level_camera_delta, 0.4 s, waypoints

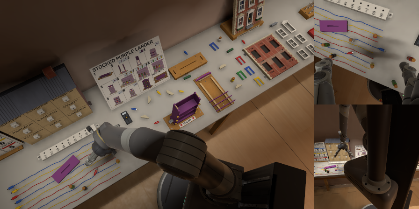R -255 1107 232, -26 97 3, 65 15 74, 152, tips 0 -93 176, 30 125 157, 0 90 178, -30 125 157. Base. Camera 1300, 0 92 39, 100 0 0

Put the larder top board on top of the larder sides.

R372567448506499488500t500500500i500500500m500500500r500499500
